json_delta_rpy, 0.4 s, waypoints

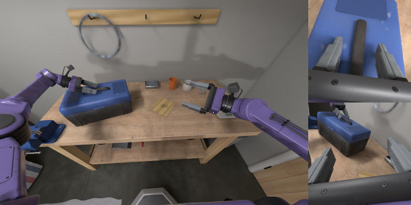R 462 -173 317, 54 84 -7, 78 -46 42, 94. L 675 343 207, 24 -80 -54, -96 -28 0, 59. Camera 132 -5 604, 71 -4 -71, -5 -100 0

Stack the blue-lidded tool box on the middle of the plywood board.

{"right": {"position": {"x": -0.4, "y": 0.1, "z": 0.1}}, "left": {"position": {"x": 1.0, "y": -3.0, "z": -6.2}, "rotation": {"roll": 0.0, "pitch": 0.0, "yaw": 0.1}}}
